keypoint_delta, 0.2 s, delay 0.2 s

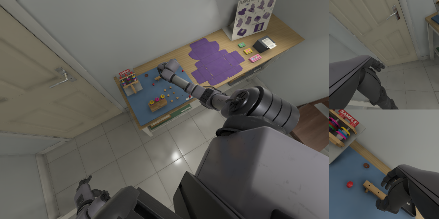R -20 816 573, 0 100 -1, -54 1 84, 36, tips 15 21 124, 23 72 125, 5 72 125, -11 40 66, -27 38 59. L -346 695 -182, 0 100 0, 86 0 -51, 96, tips 15 12 123, 26 -105 124, 5 -106 125, -16 -106 122, -40 -102 103. Base. Camera 1710, 0 95 32, 100 0 0

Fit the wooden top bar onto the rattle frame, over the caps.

R498514523496500505505500500t500501500i500500500m500499500r500500501l500500501 L500500500500500500500500500 B500500500
